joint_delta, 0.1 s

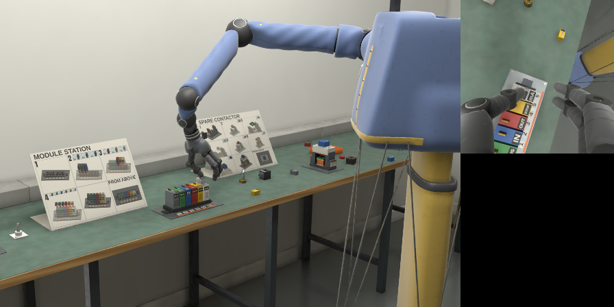R joints 97 7 -128 79 -75 24 5, 751 -74 133, -28 -26 -92, -86 48 13, 53, tips 0 -34 174, 15 41 178, -15 41 178. Torso joints 886. Base. Camera 531 2335 853, 5 -97 -25, -100 -5 1

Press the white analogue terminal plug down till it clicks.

R486497495482506514477511t500488505i500501500m500500500 T498 B500500500
